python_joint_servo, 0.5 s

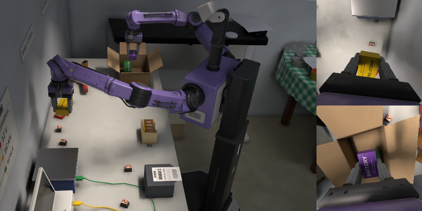R joints 128 11 61 66 -13 -109 138, 560 -55 1035, 1 0 -100, 85 53 1, 44. L joints 148 59 33 54 -21 -128 -33, 481 605 1053, 0 0 -100, 88 47 0, 54. Torso joints 639. Base. Camera -462 1522 1971, 38 -73 -57, -86 -51 7
right.servo_j([2.240, 0.194, 1.072, 1.149, -0.235, -1.901, 2.406])
right.gripper.move(0.044)
left.servo_j([2.579, 1.029, 0.569, 0.941, -0.367, -2.231, -0.578])
left.gripper.move(0.054)
torso.move(0.639)
base.move(0.000, 0.000, 0.000)

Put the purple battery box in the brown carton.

right.servo_j([2.163, 0.452, 1.040, 1.395, -0.476, -1.743, 2.223])
right.gripper.move(0.033)
left.servo_j([2.578, 1.028, 0.569, 0.939, -0.368, -2.230, -0.580])
left.gripper.move(0.043)
